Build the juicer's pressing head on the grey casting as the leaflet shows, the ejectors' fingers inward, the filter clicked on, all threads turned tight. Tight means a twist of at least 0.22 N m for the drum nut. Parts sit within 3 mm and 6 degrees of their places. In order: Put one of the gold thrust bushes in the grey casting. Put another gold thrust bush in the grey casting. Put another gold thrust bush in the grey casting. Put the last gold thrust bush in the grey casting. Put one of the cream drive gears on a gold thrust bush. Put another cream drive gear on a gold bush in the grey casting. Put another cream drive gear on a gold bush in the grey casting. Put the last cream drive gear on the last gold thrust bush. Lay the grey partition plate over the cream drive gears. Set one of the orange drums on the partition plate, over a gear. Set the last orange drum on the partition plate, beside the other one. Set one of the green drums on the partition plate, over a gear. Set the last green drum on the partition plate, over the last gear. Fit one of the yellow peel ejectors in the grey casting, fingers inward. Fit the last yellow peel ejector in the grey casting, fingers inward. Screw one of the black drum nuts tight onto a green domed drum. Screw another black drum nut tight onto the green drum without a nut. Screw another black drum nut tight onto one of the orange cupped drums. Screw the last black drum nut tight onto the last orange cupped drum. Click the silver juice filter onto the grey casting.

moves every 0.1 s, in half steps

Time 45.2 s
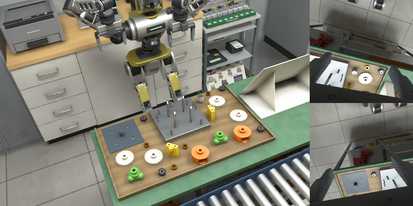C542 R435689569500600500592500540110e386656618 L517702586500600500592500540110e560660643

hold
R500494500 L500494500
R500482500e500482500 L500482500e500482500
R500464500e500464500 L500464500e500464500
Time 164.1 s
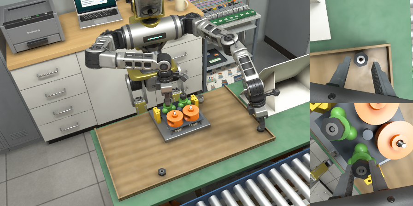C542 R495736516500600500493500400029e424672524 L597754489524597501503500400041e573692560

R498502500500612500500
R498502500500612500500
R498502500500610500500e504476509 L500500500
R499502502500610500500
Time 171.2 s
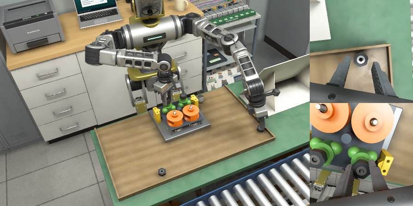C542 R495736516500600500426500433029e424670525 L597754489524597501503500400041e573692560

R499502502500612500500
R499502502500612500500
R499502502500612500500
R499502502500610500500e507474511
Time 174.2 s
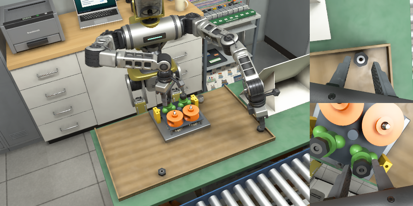C542 R495736516500600500463500407040e424671524 L597754489524597501503500400041e573692560

R500502500500388500500
R500500500502388500500
R500500500500388500500
R500500500500390500500
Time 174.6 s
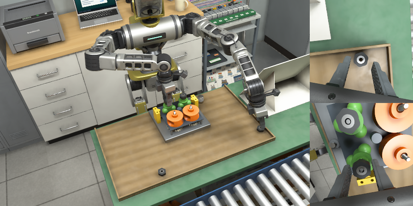C542 R495736516500600500545500410040e423675523 L597754489524597501503500400041e573692560

R500500500500390500500e500508498
R500500500500388500500
R500500500500388500500
R500500500500388500500
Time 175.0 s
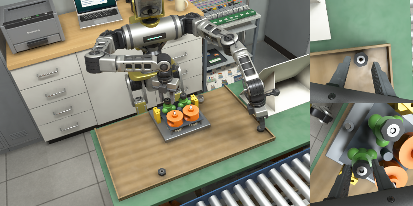C542 R495736516500600500596500473040e423678522 L597754489524597501503500400041e573692560

R500500500500388500500
R500500500500390500500
R500500500500394500500e500508498
R500500500500410500500
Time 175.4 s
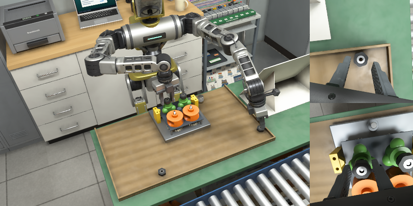C542 R495736516500600500586500550040e423681522 L597754489524597501503500400041e573692560

R500500500500434500500
R500502500500464500500
hold
hold
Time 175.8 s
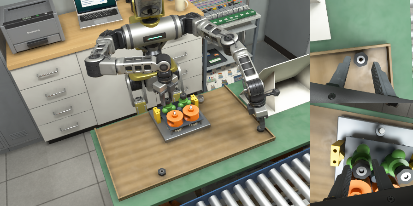C542 R495736516500600500573500569040e423682522 L597754489524597501503500400041e573692560

hold
R500500500500500502478
hold
R500500500500500500500
hold
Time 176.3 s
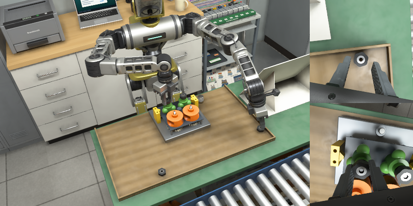C542 R495736516500600500573500569029e423681522 L597754489524597501503500400041e573692560

hold
hold
R500500500500546500500
R500500500500594500500
R500500500500610500500e501484504
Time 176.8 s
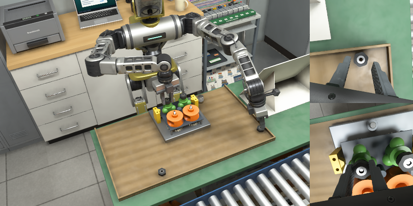C542 R495736516500600500595500531029e423681522 L597754489524597501503500400041e573692560

R500500500500610500500
R500500500500612500500
R500500500500612500500
R500500500500612500500
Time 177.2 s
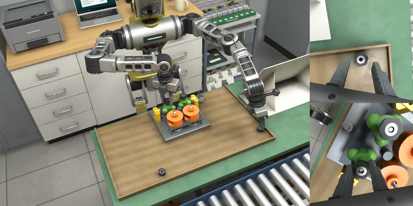C542 R495736516500600500587500450029e423678522 L597754489524597501503500400041e573692560

R500500500500612500500e501482504
R498500500500612500500
R498500500500612500500
R498500500500610502500
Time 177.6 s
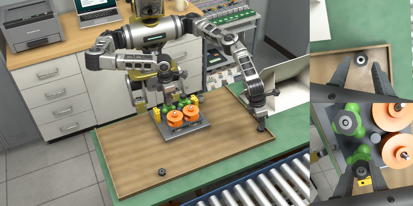C542 R495736516500600500521500402029e423675523 L597754489524597501503500400041e573692560

R498500500500610502500
R498500500500612502500e504478507
R498500500500612502500
R498500500500612502500
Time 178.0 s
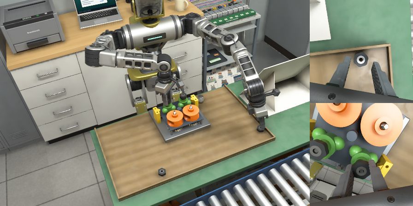C542 R495736516500600500442500419029e424671524 L597754489524597501503500400041e573692560

R499500502500612502500
R499500502500612500500
R499500502500612500500e506476509
R499500502500610500500
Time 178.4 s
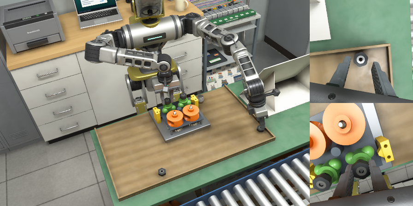C542 R495736516500600500401500489029e425667526 L597754489524597501503500400041e573692560

R499500502500610500500
R499500502502612500500
R500500502502612500500
R500500502500612500500e512472514
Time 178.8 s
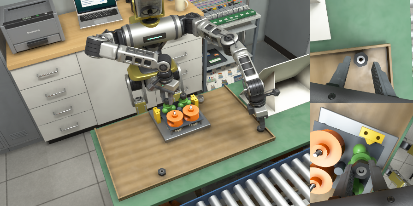C542 R495736516500600500425500566029e426663528 L597754489524597501503500400041e573692560

R500500502500608500500
R500500502500588500500
R500500502500564500500
R500500502500536500500
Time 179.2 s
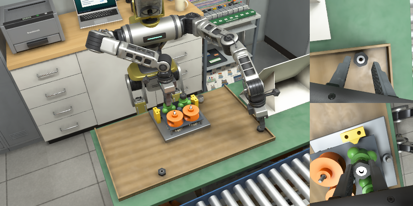C542 R495736516500600500475500597029e428658530 L597754489524597501503500400041e573692560

R500500502500512500511
hold
hold
R500500498500500500500
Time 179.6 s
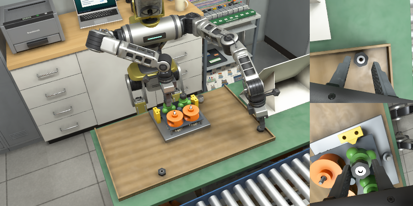C542 R495736517500600500477500597040e428657530 L597754489524597501503500400041e573692560

R500500498
hold
hold
R500500500500452500500 L500512500
R500500500500406500500 L500522500
